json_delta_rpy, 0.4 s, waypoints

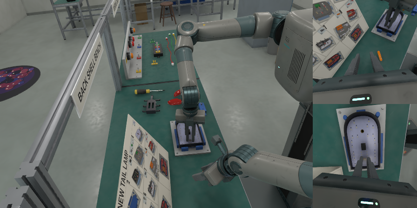R 543 30 895, 0 0 -100, -97 23 0, 16. L 549 289 974, 36 -47 -81, -79 -61 0, 40. Base. Camera 671 804 1705, 2 -80 -60, -99 5 -10

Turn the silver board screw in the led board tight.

{"right": {"position": {"x": -0.2, "y": -0.6, "z": 0.0}, "rotation": {"roll": 0.5, "pitch": -0.3, "yaw": -23.3}, "grip": 0.00}, "left": {"position": {"x": 0.0, "y": 0.1, "z": -0.2}}, "base": {"forward": 0.1, "left": 0.0, "turn_left": 0.0}}
